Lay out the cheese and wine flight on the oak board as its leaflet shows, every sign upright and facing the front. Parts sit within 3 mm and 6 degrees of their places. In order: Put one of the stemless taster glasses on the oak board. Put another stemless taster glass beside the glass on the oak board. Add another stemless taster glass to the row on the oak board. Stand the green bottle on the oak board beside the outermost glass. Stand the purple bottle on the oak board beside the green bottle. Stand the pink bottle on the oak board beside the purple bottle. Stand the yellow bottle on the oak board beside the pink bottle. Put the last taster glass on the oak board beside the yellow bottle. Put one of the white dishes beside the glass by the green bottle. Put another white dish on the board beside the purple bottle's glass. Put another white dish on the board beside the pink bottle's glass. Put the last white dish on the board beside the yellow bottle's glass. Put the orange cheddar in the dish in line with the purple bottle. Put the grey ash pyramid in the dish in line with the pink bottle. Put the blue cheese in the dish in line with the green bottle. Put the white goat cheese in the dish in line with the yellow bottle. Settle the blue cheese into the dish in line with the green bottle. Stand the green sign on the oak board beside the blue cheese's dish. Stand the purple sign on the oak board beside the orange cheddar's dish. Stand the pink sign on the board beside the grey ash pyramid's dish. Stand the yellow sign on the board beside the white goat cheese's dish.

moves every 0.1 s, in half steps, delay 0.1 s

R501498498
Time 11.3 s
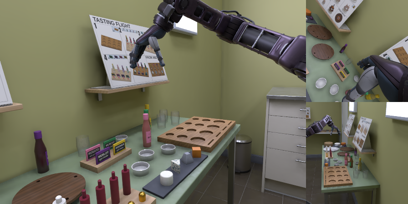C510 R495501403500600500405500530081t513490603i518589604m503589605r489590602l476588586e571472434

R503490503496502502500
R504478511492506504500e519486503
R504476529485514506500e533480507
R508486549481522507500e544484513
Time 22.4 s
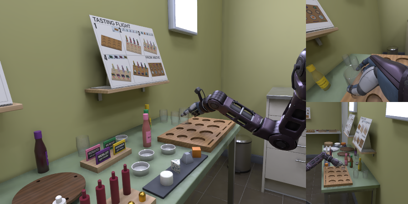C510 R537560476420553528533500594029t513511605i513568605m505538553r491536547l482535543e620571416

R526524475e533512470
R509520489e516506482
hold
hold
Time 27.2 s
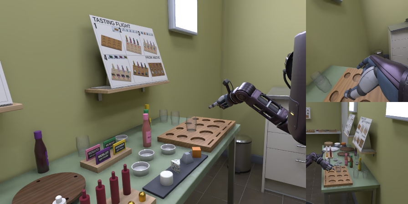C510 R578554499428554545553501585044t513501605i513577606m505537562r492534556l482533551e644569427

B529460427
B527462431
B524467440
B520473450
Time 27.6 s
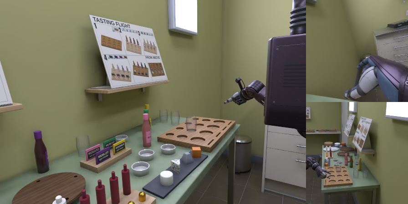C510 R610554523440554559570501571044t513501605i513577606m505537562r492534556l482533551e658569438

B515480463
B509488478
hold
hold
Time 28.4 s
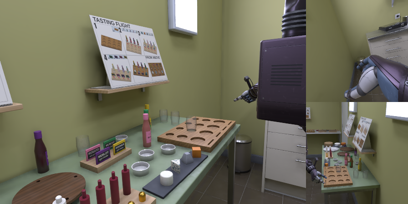C510 R619554527443554562574501567044t513501605i513577606m505537562r492534556l482533551e663569441

R446498495500482500500
R416500493500470500500
R399504494500464500500e492494531
R389506494502458500500
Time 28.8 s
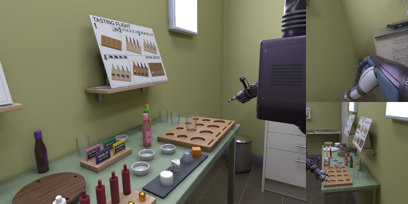C510 R605554526434554552562501579048t513498605i513580606m505537562r492534556l482533551e661569445

R387506493502458500500
R387506491500458500500
R386506491500458500500
R386506491500458500500
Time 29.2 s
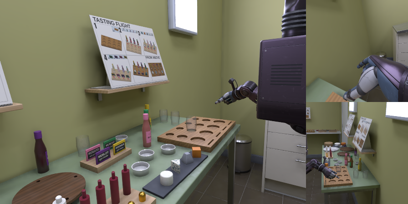C510 R583556524422554532538500592049t513498605i513580606m505537562r492534556l482533551e655567454

R385508493500458500500e467486552
R387508493500458500500
R385508493500456502500
R385508493500456502500
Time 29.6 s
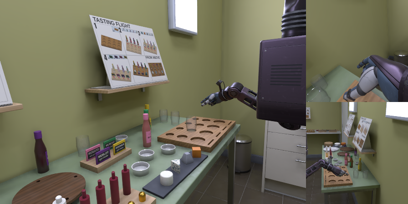C510 R560557522416554509511500599049t513498605i513580606m505537562r492534556l482533551e647565464

R389510492500460500500
R407514493502466500500
R430520494502472500500
R454526497500480502500
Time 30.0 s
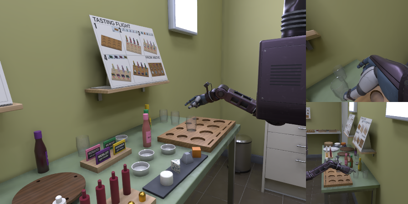C510 R542560521416553489487500599049t513498605i513580606m505537562r492534556l482533551e637562471

R472530496500488502500
R488522498
R496508497500498500500
hold
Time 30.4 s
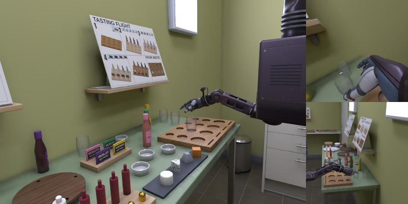C510 R538565520416553484481500598049t513498605i513580606m505537562r492534556l482533551e635563471

hold
R498500498
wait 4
R501498496
hold
hold
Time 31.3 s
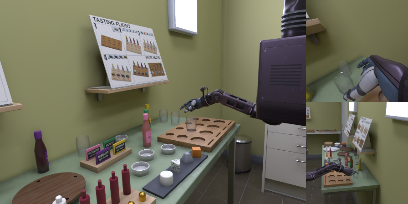C510 R538564520417553484481500598049t513498605i513580606m505537562r492534556l482533551e635563471

hold
R487506495
R475514493
R467520491500500498500
R465520491
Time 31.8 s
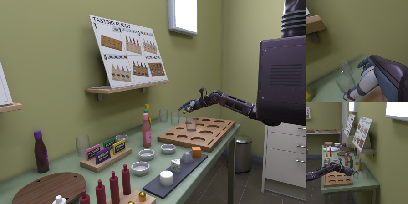C510 R535567519417553484481500598049t513498605i513580606m505537562r492534556l482533551e632564470

R465520491
R465520491
R471518492
R477512493
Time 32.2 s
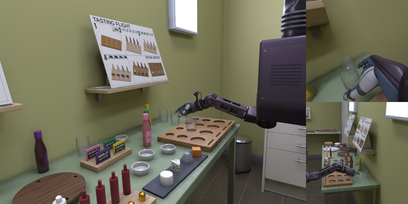C510 R528571518417553484481500598049t513498605i513580606m505537562r492534556l482533551e626566469

R487506495
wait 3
Rt500504500i500496500
hold
Ri500496500
Rt500503500i500496500
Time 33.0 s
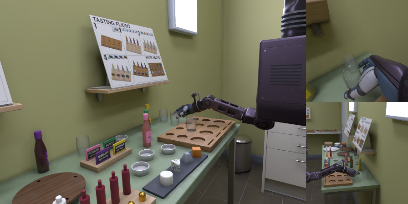C510 R527572518417553484481500598041t513502605i513575606m505537562r492534556l482533551e624567468

Rt500503500i500496500
Ri500496500
Rt500503500i500496500
Ri500496500
Rt500503500i500496500
Rt500498500i500496500
Ri500496500
Ri500495500
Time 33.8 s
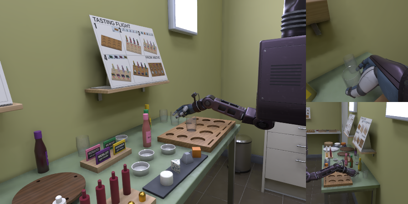C510 R527572518417553484481500598035t513504605i513567606m505537562r492534556l482533551e624567468

Ri500495500
Rt500499500i500494500
Rt500499500i500494500
Rt500507500i500493499m500500499r500500499l500500499
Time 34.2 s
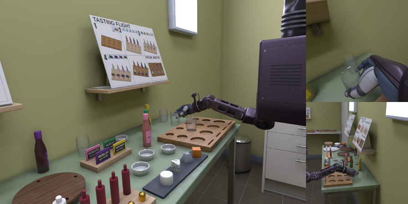C510 R527572518417553484481500598035t513502605i513562606m505537562r492534556l482533551e624567468

Rt500517499i501487496m500500497r500500497l501500498
Rt501525498i502481494
Rt501523498m500500497l501500498
Rt501523497i503479494m500500497r500500498l501500498
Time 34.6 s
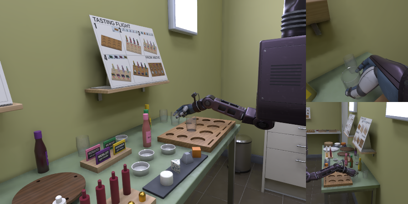C510 R527572518417553484481500598032t513505605i513561605m505537559r492534553l483533548e624567468

Rr500500498
Rm500500497r500500498l500500498
hold
Rm500500498r500500498l500500498
R501486496m500500498r500500498
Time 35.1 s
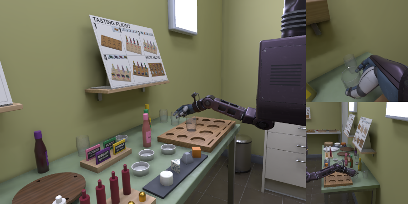C510 R527572518417553484481500598031t513505604i513561605m505537556r492533551l482533546e624567468

R504470493
R518450481502494500500m500501498r500501498l500501498
R537440467502490500500e549478518
R559444449500484500500
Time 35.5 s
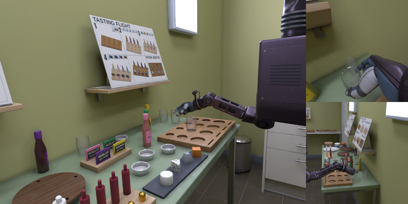C510 R529565515417553483479500598032t512505604i513561605m505538554r492534549l482533544e628565470

R574456436500480500500
R582472429500476500500
R583484425500476500500r500501499l500501500
R575502432500478500500
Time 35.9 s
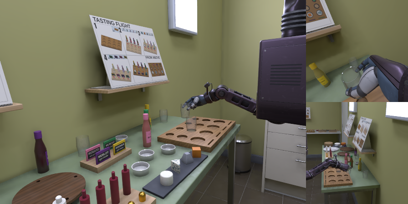C510 R544558503420554473467499594032t512505604i513561605m505538553r492534548l482534543e648559470

R563520441500482500500
R543532460498488500500
R523534476498492500500t502522498r499501499l500501499
R508522491
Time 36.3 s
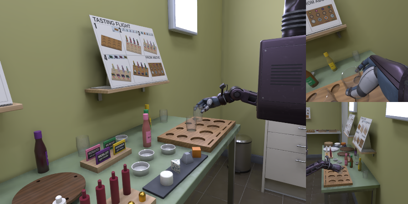C510 R555562493423553464458500591032t512505604i513561605m505538553r492535547l482535543e661555465

R500510498
hold
hold
hold
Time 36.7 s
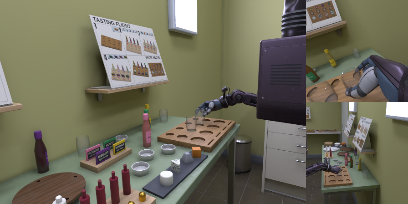C510 R555564493424553463457500590032t512505605i513561605m505538553r491536546l481536542e661555465

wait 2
R497502505
R496504511500500498500
R496506509
R497508504
R498512498
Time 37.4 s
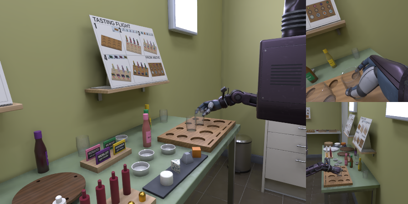C510 R555565495424554463457500590032t513505605i513561605m505538553r491536546l481536542e660555466

R498514498
R498516498
R498514500
hold
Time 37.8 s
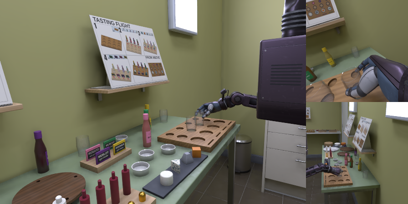C510 R555568494424554463457500590032t513505605i513561605m505538553r491536546l481536542e660556465

R500502498
hold
R498500498
hold
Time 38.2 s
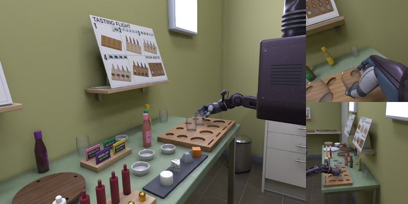C510 R555568494424554463457500590032t513505605i513561605m505538553r491536546l481536542e660556465

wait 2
Rt501517499i501485496
R498502498t500506500i500495499
Rt500499500i500501500
R502500500t500497500i501503500
R513490507t500495500i501504500
R526478513t499487499i500520500m500499504r500499503l500499503
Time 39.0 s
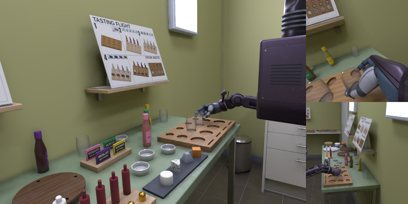C510 R555568495424554463457500590036t513503605i513564605m505538553r491536546l481536542e661555465

R541468519t499491500i499517500m500500505l501497503
R546464526t499498500m500500505r500498506l500499503
R534466535t500505500m500500505r500499503l501498503
R509472547m500499504l501499504
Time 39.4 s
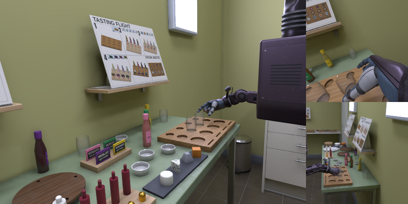C510 R563562499424554463457500590052t512494605i513581605m505538558r491534551l482534546e669544468

R475480562m500499503r500500502
R450488575l500500502
R432492584m500500501
R424496582r500500502l500500501
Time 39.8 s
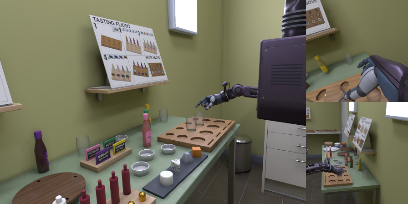C510 R558559512424554463456501590048t513498604i513581605m505536562r491534553l482532549e658545476

R418500579
R415502576
R411506574502502500500
R411508567
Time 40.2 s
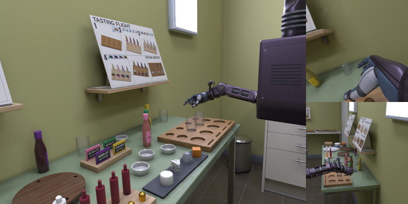C510 R543559528424554463456501590049t513498604i513581605m505537562r491534555l482532550e635549483

R411514555
R414520540
R429524518
R449522502
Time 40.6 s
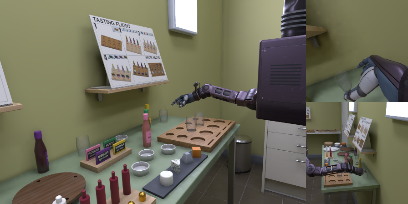C510 R526562539424553463456500590049t513498604i513581605m505537562r491534555l482532550e614547485

R473514494
hold
R499500496500500500500
hold
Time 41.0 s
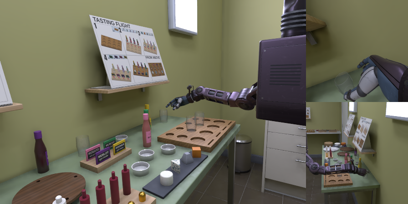C510 R521564539424554464457500590049t513498604i513581605m505537562r491534555l482532550e611547485

hold
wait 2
R489506492500500502500
R478514485
R469520481
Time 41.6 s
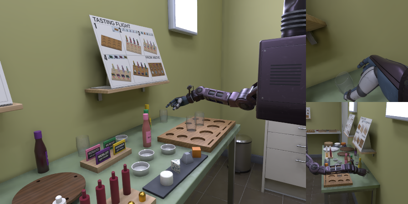C510 R520565538424553463457500590049t513498604i513581605m505537562r491534555l482532550e609547484

R469520481
R469518481
R471518482
R475516485
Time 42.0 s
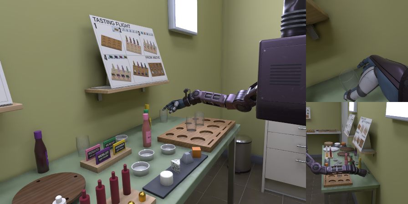C510 R514569535424553463457500590049t513498604i513581605m505537562r491534555l482532550e605549482

R478514487
hold
hold
hold
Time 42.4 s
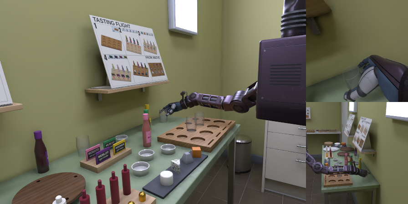C510 R511572533424553463457500590049t513498604i513581605m505537562r491534555l482532550e602549481

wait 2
Rt500506500i500494500
hold
Rt500506500i500494500
Rt500506500i500494500
Rt500505500i500494500
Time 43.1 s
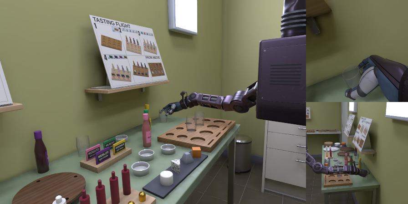C510 R511572533424553463457500590039t513504604i513575605m505537562r491534555l482532550e602549481

Rt500505500i500494500
Ri500495500
Rt500504500i500495500
Rt500500501i500499500
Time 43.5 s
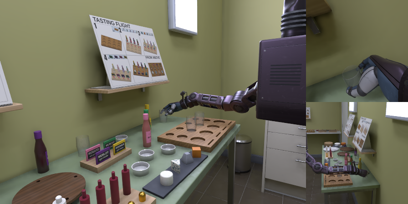C510 R511572533424553463457500590031t513509604i513568605m505537562r491534555l482532550e602549481

Rt501508500i501492500m500500499l500501499
Rt501516498i502484498m500500497r500500498l501500498
Rt501522496i502479496
Rm500500497r500500497l501500498
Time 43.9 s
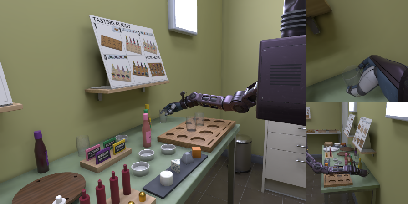C510 R511572533424553463457500590029t513511605i513567605m505537560r491534553l482532548e602549481

Rt501522496i502477495m500500497l501500498
Rr500500498
Rm500500497r500500498l500500498
hold
R499496496m500500498r500500498l500500498
R501486496m500500498r500500498l500501498
R507474495
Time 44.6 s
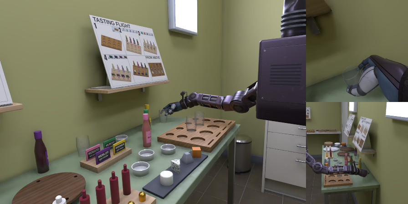C510 R511572533424553463457500590029t512511605i513567605m505537555r492533550l482533545e603549481

R527464489
R551462480m500501499r500501499l500501499
R580464469
R597470465
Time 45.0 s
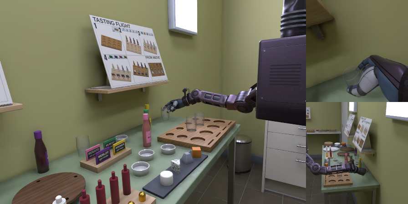C510 R517565531424553463457500590029t512511605i513566605m505537554r492534548l482534543e615551482

R606476460e626506495
R606480460t503522496i502479495m500500499r500501499l500501500e626494491
R606484460
R606486460
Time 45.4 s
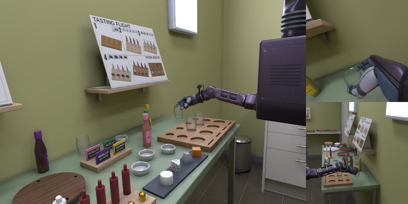C510 R538561524423553464457500590028t512511605i513565605m505538553r492535548l482535543e639551481

R608488459
R606492460
R597500463
R586508469
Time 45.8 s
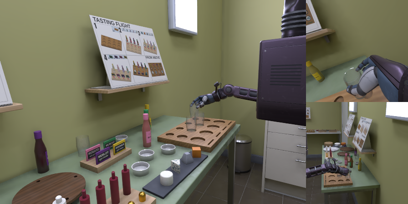C510 R559560517423553464457500590028t513511605i513565605m505538552r492535547l482535543e662543475

R558518477
R529522488
R509518496
hold
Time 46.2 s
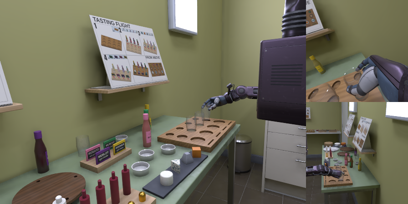C510 R569563513424553463457500590028t513511605i513565605m505538552r492535547l482535543e669539471

hold
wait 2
R498500498
hold
hold
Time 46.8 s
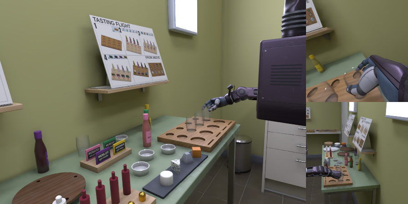C510 R569564513423553463457500590028t514511605i513565605m505538552r492535547l482535543e669540471

R500504500501500504500
R502510500503500507500t500522496r500501499
R500514500503500507500
R498516500
R496516497t497522495
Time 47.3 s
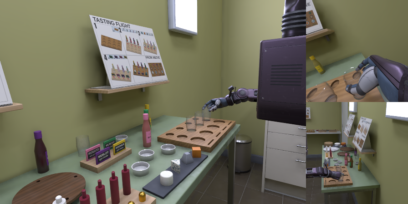C510 R570564514421550464457497590028t517511605i513566605m505538552r492536547l482535543e668543470

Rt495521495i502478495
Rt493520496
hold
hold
